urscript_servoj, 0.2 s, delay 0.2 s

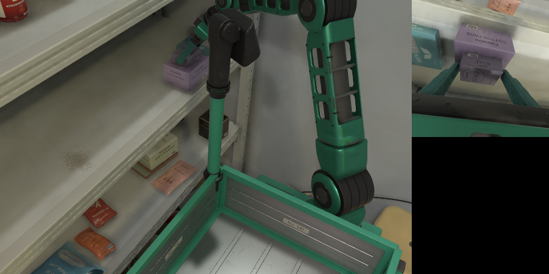R joints -58 22 0 94 -22 35 -19, 531 600 563, -5 54 -84, -100 -8 0, 102. Camera -528 -120 1343, 63 38 -68, 53 -85 2
servoj([-1.0107, 0.3839, 0.0052, 1.6385, -0.3869, 0.6051, -0.3317])
rq_move(52)

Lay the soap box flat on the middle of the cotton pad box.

servoj([-1.0055, 0.3733, 0.0057, 1.6426, -0.3918, 0.6113, -0.3309])
rq_move(18)
